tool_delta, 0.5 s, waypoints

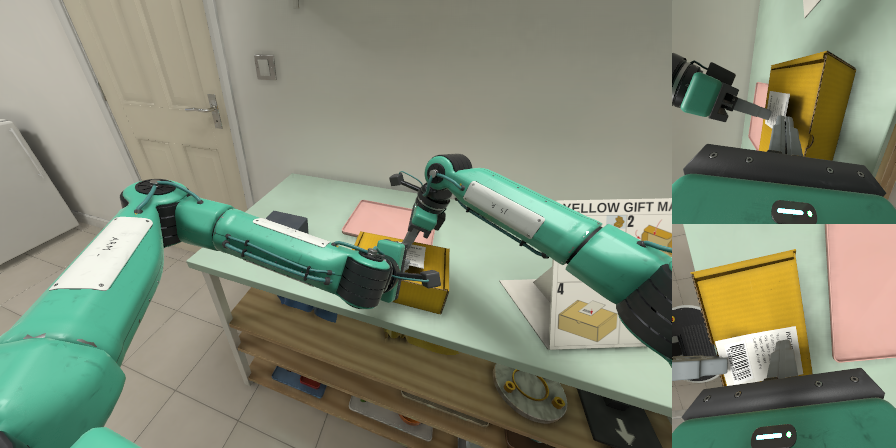R 177 434 542, -25 96 8, 33 0 95, 0. L 150 423 455, 52 49 70, -17 86 -48, 0. Base. Head 21 34. Camera 531, 0 57 82, 100 0 0

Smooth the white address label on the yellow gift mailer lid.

R499499503 L500500500 B500500500
